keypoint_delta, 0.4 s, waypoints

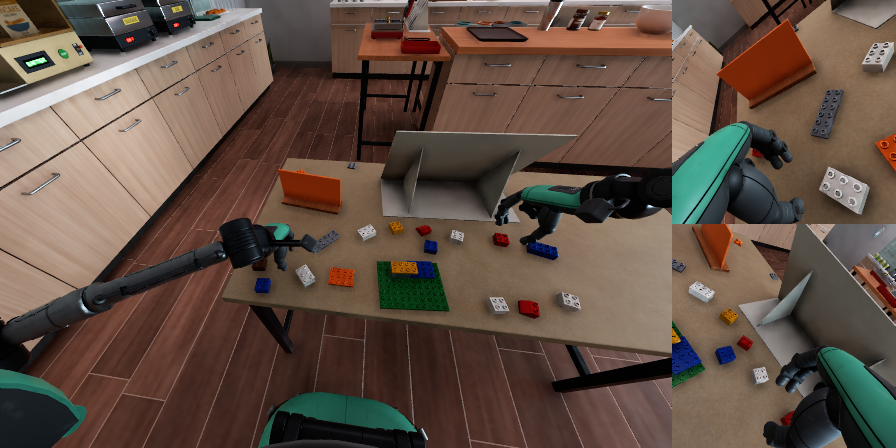R 377 387 317, -1 100 0, -34 -1 94, 42, tips 15 18 124, 24 75 125, 6 75 125, -10 40 66, -22 39 60. L -134 484 318, 1 100 -1, -2 -1 -100, 41, tips 15 -18 124, 24 -74 125, 6 -75 125, -10 -40 66, -21 -39 60. Base. Head 7 40. Camera 1265, -1 75 66, 100 2 0

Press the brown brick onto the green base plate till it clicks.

R500500500499500504502500496t500500500i500500500m500500500r500500500l501500499 L420506506500500496498499505t500500500i501500500m500499500r500500500l500500500
